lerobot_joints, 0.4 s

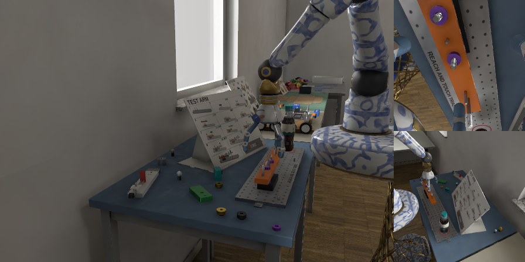R joints -79 33 -56 129 45 40 35, 353 180 128, -1 0 -100, 71 -70 0, 125, tips 0 -69 147, 62 36 147, -61 35 147. Torso joints 582. Base. Camera 154 1239 445, 38 -89 -24, -92 -39 -2
{"j1.pos": -79.2, "j2.pos": 33.4, "j3.pos": -55.9, "j4.pos": 129.3, "j5.pos": 44.8, "j6.pos": 40.4, "j7.pos": 35.3, "grip.pos": 88, "thumb_x.pos": 0.0, "thumb_y.pos": -68.6, "thumb_z.pos": 146.7, "index_x.pos": 61.8, "index_y.pos": 35.7, "index_z.pos": 147.1, "middle_x.pos": -61.3, "middle_y.pos": 35.5, "middle_z.pos": 146.9, "t1.pos": 581.7, "forward.pos": 0.0, "left.pos": 0.0, "turn_left.pos": 0.0}

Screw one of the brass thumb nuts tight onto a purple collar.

{"j1.pos": -74.3, "j2.pos": 33.9, "j3.pos": -51.2, "j4.pos": 124.7, "j5.pos": 41.6, "j6.pos": 40.9, "j7.pos": 18.9, "grip.pos": 70, "thumb_x.pos": 0.0, "thumb_y.pos": -60.6, "thumb_z.pos": 146.9, "index_x.pos": 47.9, "index_y.pos": 27.9, "index_z.pos": 147.0, "middle_x.pos": -45.9, "middle_y.pos": 26.4, "middle_z.pos": 146.8, "t1.pos": 581.4, "forward.pos": -0.1, "left.pos": 0.1, "turn_left.pos": 0.0}
